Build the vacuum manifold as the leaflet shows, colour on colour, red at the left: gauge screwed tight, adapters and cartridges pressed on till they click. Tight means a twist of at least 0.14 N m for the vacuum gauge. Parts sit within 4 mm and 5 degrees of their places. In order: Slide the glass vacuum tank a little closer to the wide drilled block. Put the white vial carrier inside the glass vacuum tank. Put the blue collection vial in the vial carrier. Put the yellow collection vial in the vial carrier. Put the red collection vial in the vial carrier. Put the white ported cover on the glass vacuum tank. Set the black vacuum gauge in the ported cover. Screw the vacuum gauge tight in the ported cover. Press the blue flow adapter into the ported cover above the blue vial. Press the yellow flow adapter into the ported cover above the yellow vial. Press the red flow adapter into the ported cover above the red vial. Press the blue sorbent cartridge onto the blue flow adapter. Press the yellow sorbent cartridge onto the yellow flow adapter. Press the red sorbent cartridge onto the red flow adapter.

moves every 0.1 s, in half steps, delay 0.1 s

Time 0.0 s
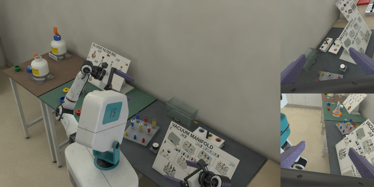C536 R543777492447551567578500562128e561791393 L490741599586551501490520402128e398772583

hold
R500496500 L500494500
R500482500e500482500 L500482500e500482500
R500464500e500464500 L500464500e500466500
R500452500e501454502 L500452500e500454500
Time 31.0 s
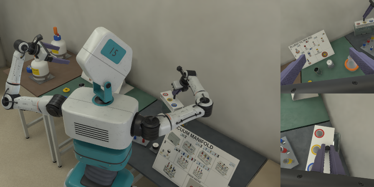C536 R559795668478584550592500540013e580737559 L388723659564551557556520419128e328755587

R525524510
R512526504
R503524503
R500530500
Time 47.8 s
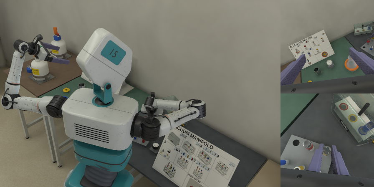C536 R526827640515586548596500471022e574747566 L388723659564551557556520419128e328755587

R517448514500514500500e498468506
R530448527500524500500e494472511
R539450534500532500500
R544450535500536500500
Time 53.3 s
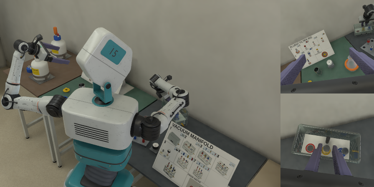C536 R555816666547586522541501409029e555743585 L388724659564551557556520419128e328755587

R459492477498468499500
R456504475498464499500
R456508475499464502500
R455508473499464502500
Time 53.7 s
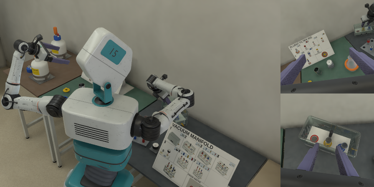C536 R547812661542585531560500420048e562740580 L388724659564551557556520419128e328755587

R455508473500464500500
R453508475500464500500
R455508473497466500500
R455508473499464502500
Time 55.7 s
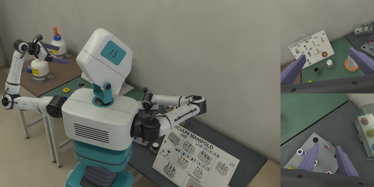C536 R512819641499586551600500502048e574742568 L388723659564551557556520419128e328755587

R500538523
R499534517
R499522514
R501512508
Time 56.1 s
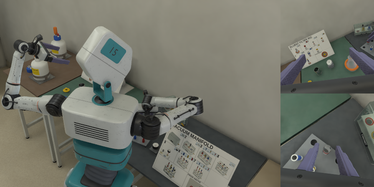C536 R511828646499586551600500502048e571745571 L388724659564551557556520419128e329755587

hold
hold
R500500500498500499470
hold
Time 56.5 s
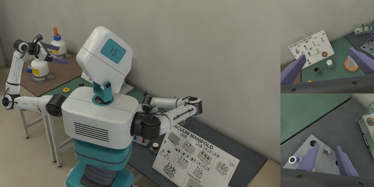C536 R512829647499586551600500502048e570746571 L388724659564551557556520419128e329755587

hold
hold
hold
hold
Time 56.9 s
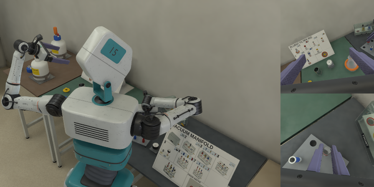C536 R512829647499586551600500502023e570746572 L388723659564551557556520419128e329755587

R500496500
R500480500500500500494
R502462501
R511452509500508500500
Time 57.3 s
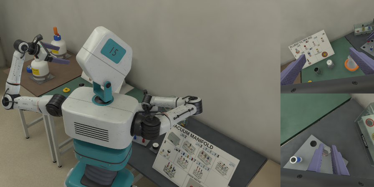C536 R512826647499586551600500502023e570745571 L388723659564551557556520419128e329755587

R522450518500518500500
R534452531500528500500e494472511
R542458537500534500500e486474514
R545458539501536498500
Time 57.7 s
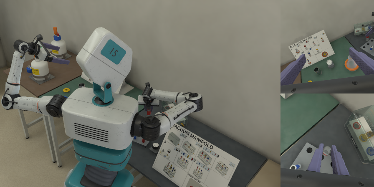C536 R517816652507586550599500487023e570740572 L388724659564551557556520419128e328755587

R546458542501538498500
R547462541500538500500
R545460539500538500500
R547460538501536498500
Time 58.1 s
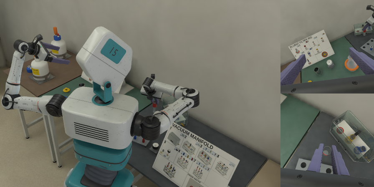C536 R527807661520586546591500459023e566736576 L388724659564551557556520419128e329755587

R545458539501536498500
R545458539501538498500
R545460539501538498500
R548468539501536498500
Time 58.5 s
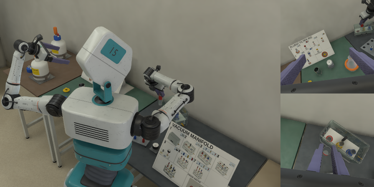C536 R537798669533586539576500435023e560733582 L388723659564551557556520419128e329755587

R550476540501536498500
R550490543501536498500
R547506541501534498500
R534534531501524498500
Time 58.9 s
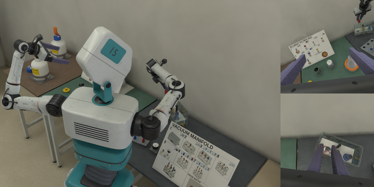C536 R548794678543586528556499417023e549732589 L388723659564551557556520419128e329755587

R520558519501514498500
R511568509
R503566503
R499560502
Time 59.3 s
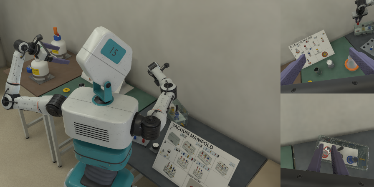C536 R552806682546586524547499412023e539739593 L388724659564551557556520419128e329755587

R500550500
R500528500
hold
hold
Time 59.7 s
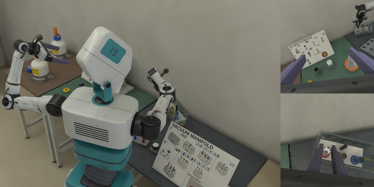C536 R552815682546586524548499412023e538745593 L388724659564551557556520419128e329755587

hold
R500504500
R500508500502502501500
R500510500
R500512500
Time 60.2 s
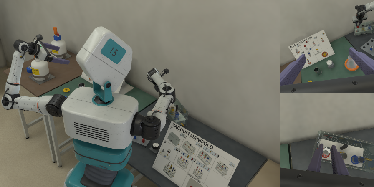C536 R552816682545586524547500412023e538745593 L388723659564551557556520419128e329755587

R500512500
R500512500
R500510500
R500510500
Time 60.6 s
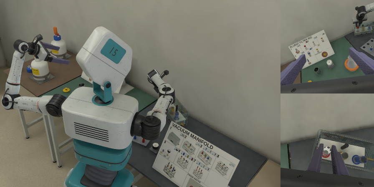C536 R552818682545586524547500412023e537746593 L388723659564551557556520419128e329755587

R499510502
R499512502
R500512500
R501512498
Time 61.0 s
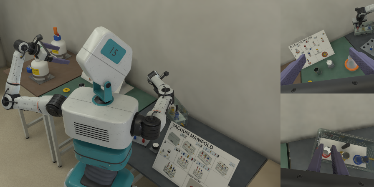C536 R552820682545586524547500412023e536748593 L388723659564551557556520419128e329755587

R501512498
R500512500
R499510502
R500510500
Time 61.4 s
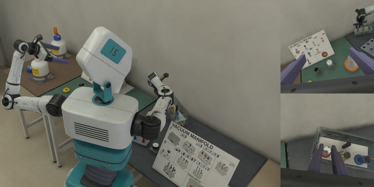C536 R552823682545586524547500412023e536749593 L388723659564551557556520419128e329755587

R500512500
R500512500
R498508499
hold
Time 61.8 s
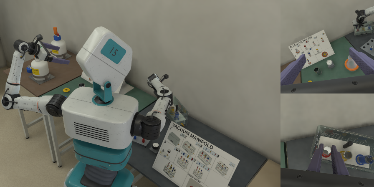C536 R552825682545586524547500412023e534750593 L388723659564551557556520419128e329755587

R500504500
R500504500500500500500
hold
hold
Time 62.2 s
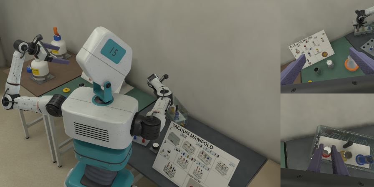C536 R552825682545586525547500412023e535751593 L388723659564551557556520419128e329755587

R500504500500500500515
R500504500500500500507
hold
hold
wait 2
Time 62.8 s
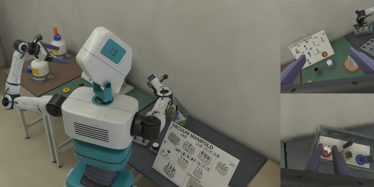C536 R552826682546586525547500412030e535751593 L388724659564551557556520419128e329755587

hold
R496482499
R489458494500500500518
R489438488
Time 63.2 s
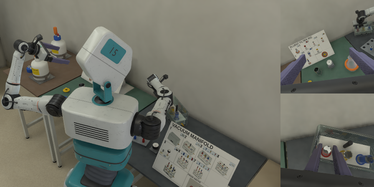C536 R551825682546585525547500412030e535750593 L388724659564551557556520419128e329755587

R488430483499498502500
R506448461497492503500
R530476434495484503500
R548496415493478505500e616474430
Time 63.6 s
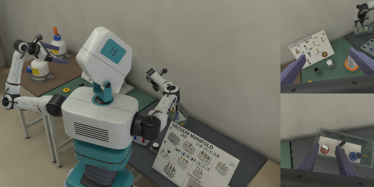C536 R550812677544586526550501413048e546742590 L387724659565551557556520419128e329755587

R553502406493476505500
R552502403491476505500
R552504403491476505500
R554506405491476505500
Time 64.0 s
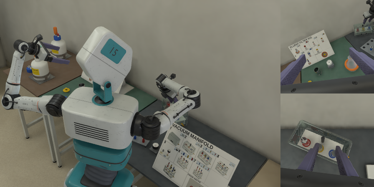C536 R560811658537588529564499423048e570737573 L388723659565551557556520419128e329755587

R554510405492476507500
R554516405492474507500
R551520405491474505500
R550524407491476505500
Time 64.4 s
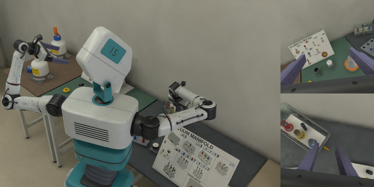C536 R572812637528591531577498437048e585737549 L388723659565551557556520419128e329755587

R550528407493476505500
R550532407493476505500
R549536408492476507500
R549538411492476504500
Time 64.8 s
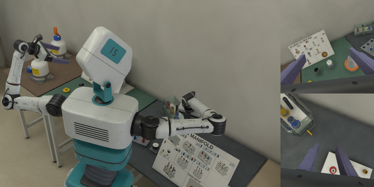C536 R583818617519593531588498452048e590739525 L388723659565551557556520419128e329755587

R549536411492476504500
R546538411493476505500
R547542417493476505500
R538550441495482503500
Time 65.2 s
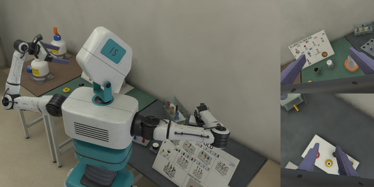C536 R593826597510595529595499469048e589739506 L388723659564551557556520419128e329755587

R523560478496490502500
R510560503
R503548513
R501530508
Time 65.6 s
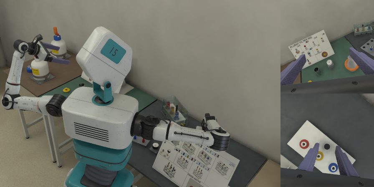C536 R599838590505596527598500478048e589740505 L388723659564551557556520419128e329755587

hold
hold
hold
hold
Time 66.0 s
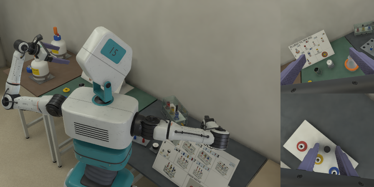C536 R599842591506596526598500478048e589741508 L388723659564551557556520419128e329755587

R502498504
R501498506503498500460
R501498506503498500460
R499500502500500500460
hold
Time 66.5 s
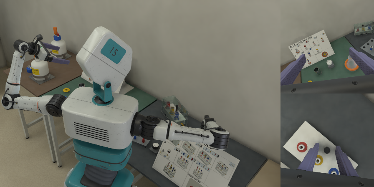C536 R599842592506596528598500479048e589741508 L388723659564551557556520419128e329755587

R500500500500500500460
R500500500500500500478
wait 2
R500496500
R499478502
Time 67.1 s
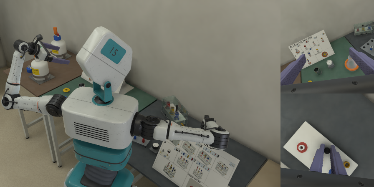C536 R599842592506596527598500478017e589741508 L388723659564551557556520419128e329755587

R495452509500502500500
R485430529500506500500
R472418544500510500500
R467414553500512500500
